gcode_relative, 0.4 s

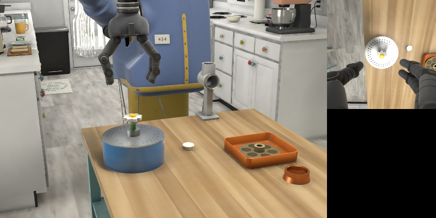R 801 -318 258, 0 0 -100, 0 100 0, 94, tips 0 -59 176, 15 57 178, -15 58 178. Camera 1964 -529 538, -92 24 -31, 26 97 -1

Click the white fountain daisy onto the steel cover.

M2
